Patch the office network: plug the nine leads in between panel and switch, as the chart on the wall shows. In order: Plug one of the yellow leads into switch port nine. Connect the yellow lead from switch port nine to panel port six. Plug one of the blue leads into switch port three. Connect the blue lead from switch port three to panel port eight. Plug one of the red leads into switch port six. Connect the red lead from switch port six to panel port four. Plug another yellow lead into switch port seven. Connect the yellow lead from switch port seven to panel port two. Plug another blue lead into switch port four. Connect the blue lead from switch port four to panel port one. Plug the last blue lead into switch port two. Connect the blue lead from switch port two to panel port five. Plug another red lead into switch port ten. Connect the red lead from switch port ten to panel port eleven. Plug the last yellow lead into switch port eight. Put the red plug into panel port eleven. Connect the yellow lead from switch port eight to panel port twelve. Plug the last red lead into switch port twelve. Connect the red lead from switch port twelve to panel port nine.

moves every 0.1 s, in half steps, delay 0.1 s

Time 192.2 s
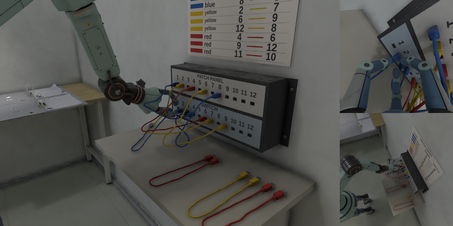C520 R501573463571548551570457444023t500481647i517509647m483510647e436466396

hold
hold
R500500500t500505500i496498500m505497500
hold
Rt500505500i496498500m505497500
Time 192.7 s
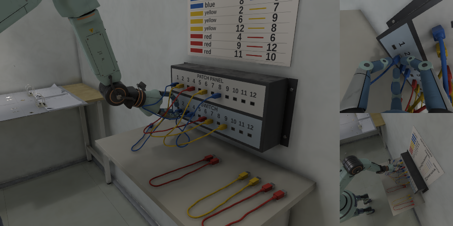C520 R502575464572545552569456443022t500481647i517509647m484509647e437468398

Rt500505500i495498500m506497499
Rt500505500i495498500m506497500
Rt500505500i495498500
Rt500500499i495497500m505497500
Rt500499499i495497500m501500499
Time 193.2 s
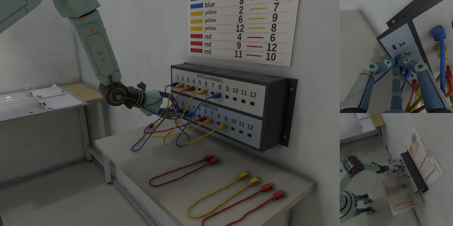C520 R502575464572545552569456443006t500489647i510506647m491505647e437468398

Ri495497500
Ri495497500
Ri495497499
Rt500504498i493496495m508496496
Rt500506498i492496495m509495496
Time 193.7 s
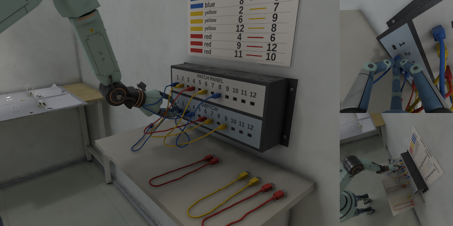C520 R502575464572545552569456443003t500488646i504502648m491505647e437468398

R505500503i493496495
R510498509m508496496
R517496513t500504501i497499500m501501500
R523496516
R526500517t500505497i493496495m510496495
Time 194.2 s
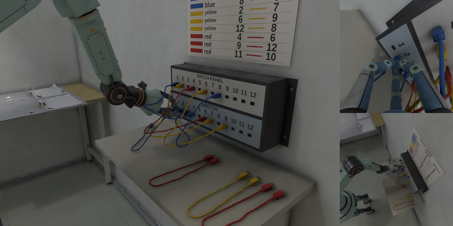C520 R503574465572545552569456443001t500489646i503502647m490504647e437469397

R532500521t500506497i491494495m512494495
R528502518i491494494m512493494
R519502513t500507498i492494495
R507504506t500504498i497497497m509495496
R494504498t500499499i506502499m502499498
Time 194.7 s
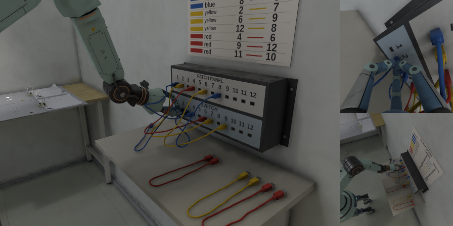C520 R504574466572546552569456443000t500490646i501502647m490506647e438469397

R493506496t500495500i512505500m497502499
Rt500494501i512505500m495502499
Rt500494501i509504501m494502500
Rt500498500m495502500
Rm496501501
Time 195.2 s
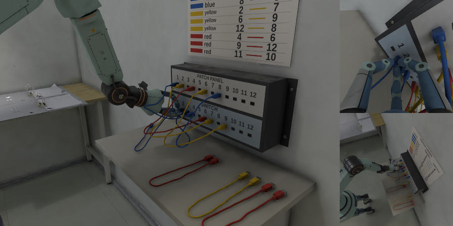C520 R503574465572545552569456443013t500484647i512507646m488508646e438469398

Rm496501501
hold
R495496497t500497500i503502500m494502501
R481488485m494503501
R463478474m494503501
R446472469
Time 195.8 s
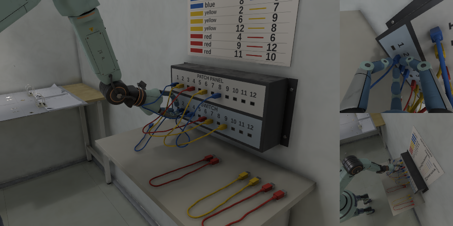C520 R501573464572545552569456443021t500482646i516509646m482509647e437467397

R436470469t500491500i508505500m491505499
R432472474500502500500t500490500i509505500m493505499
R433474478m496503499
R435476481m499501500
R438480484
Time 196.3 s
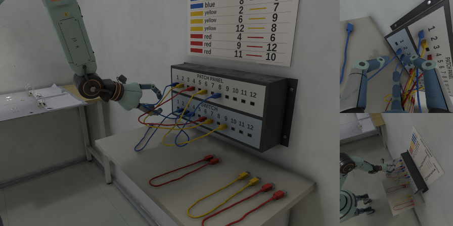C520 R485566456573545552569456442041t500472646i524513646m474515646e427457393

R452484487
R467490491m501500500
R485496496
R496498499500498500500
hold
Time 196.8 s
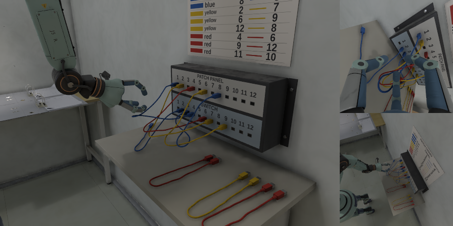C520 R473562453573545552568456442042t500471646i525514647m475515646e421452391

R502502501500500500500
hold
R500500500
R499500502t500504500i496498500m503498500
R502508517501490504500t500505500m504498500
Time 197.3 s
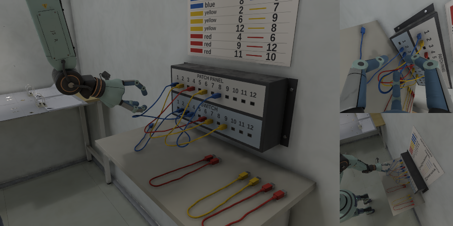C520 R473562453573545552569455443042t500471646i525514647m475515646e421452391

R504518534504480509500t500511496i485492494m514492494
R507528551503470513500t500505500i496498500m504498500
R506536564502462517500t500503501i497498501m502498501
R507544568498458516500i501500503m499501503
R508552564493456513500t500502501i499499501m502499501
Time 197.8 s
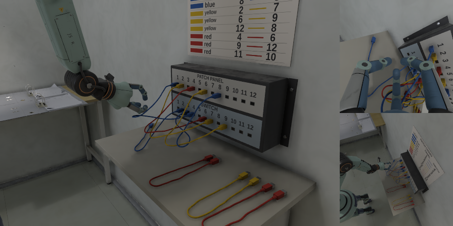C520 R474568464556550567583464458025t500479646i517510646m482510645e427456392

R507558562487456509500t500511495i486492493m514492493
R508562558484456506500t500502500i499500500m502499500
R507562553481458501500i501501501
R508560550479462494500
R507546537484472492500
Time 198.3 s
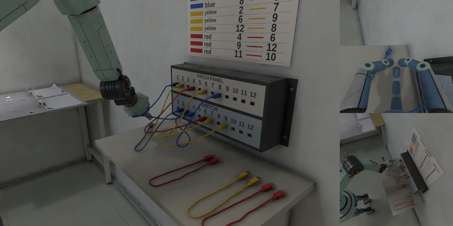C520 R475584481523562575595467498015t500484646i513508645m487508645e438469397

R504532526487480493500
R503516513
R501504504498496499500m499500500
hold
hold
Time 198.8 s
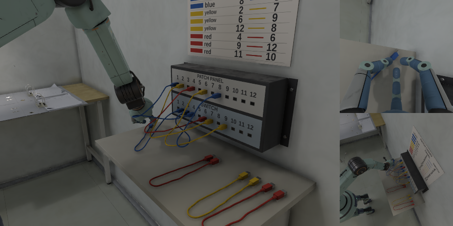C520 R475592487515568572592464516020t500482647i516509647m485509646e441476401

R500500500
hold
R498500499
hold
R498500501
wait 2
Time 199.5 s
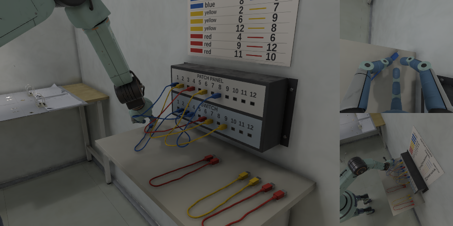C520 R475592487514568572592464516020t500482647i516509647m484509646e440476401

hold
R506514516
R511530530500502500500
R508536531
R506530524
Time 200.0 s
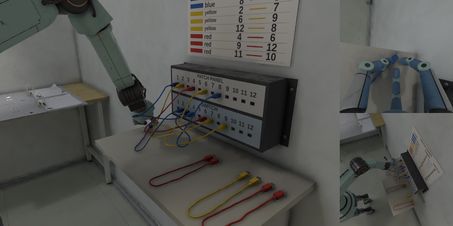C520 R476596491515568572592464515020t500482647i516509647m484509646e441480403

R504524516501502498500
R502520509
R501512504
hold
Rt500503501i496497500m503498500
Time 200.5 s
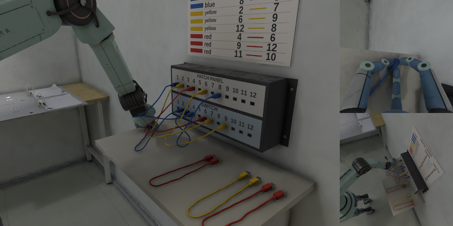C520 R477600494516568572592463514019t500484645i516509647m485509646e441486406

hold
Rt500500501i495497500m501499501
Rt500496501i495497500m498500500
Ri495498500
Ri495497500
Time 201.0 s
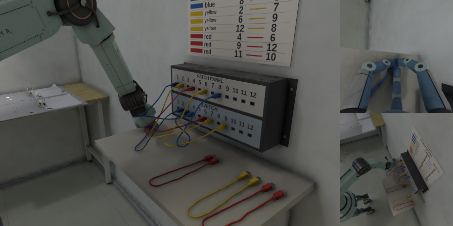C520 R477600494516568572592463514013t500486646i510506647m486510647e441486406

Ri495497499
Rt500499501i498499499m500498500
Rt500502499i494497496m505495498
Rt500504499i493496495m506495497
R501502498t500504498i492496495m507494496
R499496498t500505498i491495495m507495496
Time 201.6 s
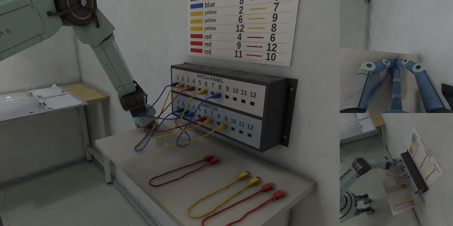C520 R477600494516568572592463514010t500487645i507504647m486509646e442486406

R498486499t500506497i491495495m508494496
R500472500t500507497i493496496m509494496
R500460500t500505497i498499499m507495496
R500454500i499499499
R498458499m506494496
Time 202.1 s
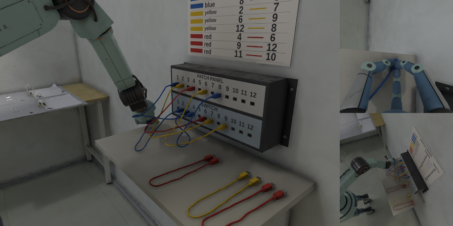C520 R477595494516568572592463514006t500487645i503502644m487509646e440482405

R500468500t500506498
R500480500
hold
hold
hold
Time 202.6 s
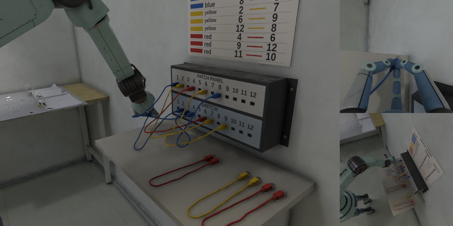C520 R477587494516568572592463514006t500487646i504502644m487509646e439477402

R501480482499504502500t500506497i499499500m506493497
R502460461501510504500
R503442443505518503500
R501430432505522503500
R501422426506522502500t499507496i499498499m507492495
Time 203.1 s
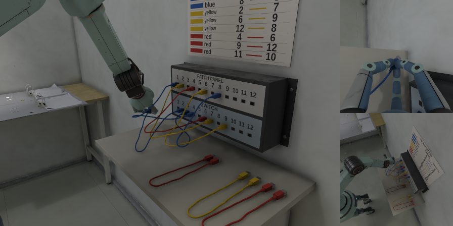C520 R478580487520567571593465507006t500487646i504502645m487509646e437468397

R501424424506524502500t499508496i498498499m508491495
R506424423508526500500t499509495i497497498m509490493
R512426423509528498500t499509495
R525434420507530496500t499509495
R540444419505534495500t499509495
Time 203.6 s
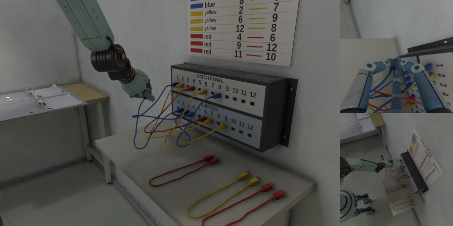C520 R480559466536562569592466482006t500487645i504502645m487508646e429448381

R559462424503538495500t499509495
R574478430503538495500
R584492439501536496500
R587498451499534496500
R581502476499526496500
